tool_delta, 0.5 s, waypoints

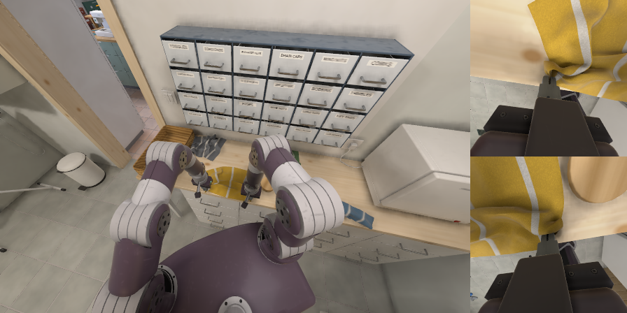R 82 805 357, 3 99 10, 97 -1 -23, 2. L -166 806 411, 3 100 9, 97 0 -23, 2. Base. Head -20 52. Camera 827, 0 78 62, 100 0 0

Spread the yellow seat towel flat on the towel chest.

R501500510500500500501 L501500508500500500501 B500500500 E502500
